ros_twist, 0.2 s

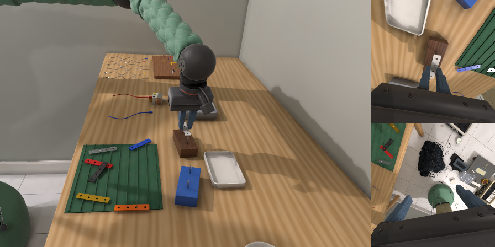R 642 17 268, 0 0 -100, 0 -100 0, 110. L 905 468 77, -22 15 -97, -57 -82 0, 15. Camera 1376 -110 498, -55 68 -49, 74 66 8

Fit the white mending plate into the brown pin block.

right_twist: {linear: {x: 0.000, y: 0.001, z: 0.000}, angular: {x: 0.00, y: 0.00, z: 0.00}}
right_gripper: {position: 0.110}
left_twist: {linear: {x: 0.002, y: 0.001, z: -0.023}, angular: {x: 0.00, y: 0.00, z: 0.00}}
left_gripper: {position: 0.000}
